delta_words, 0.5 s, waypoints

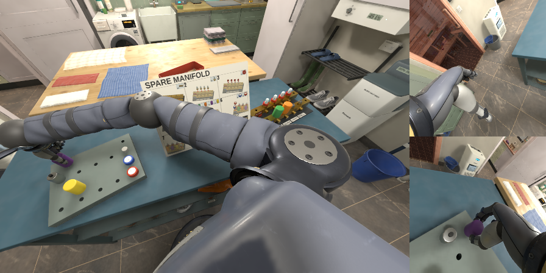R -539 455 246, 0 100 0, -85 1 52, 31, tips 15 23 124, 23 69 125, 6 68 125, -10 40 63, -21 39 57. L -568 286 -297, 0 100 0, 96 0 -27, 96, tips 15 12 123, 21 -106 124, 4 -106 125, -13 -107 122, -28 -104 102. Base. Head -45 52. Camera 525, 0 79 61, 100 0 0

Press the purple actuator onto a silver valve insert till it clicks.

R right 82 up 42 away 13 ccw 3 close 15t504539485i498480494m498482492r500500496l500501496 L right 0 B500500500
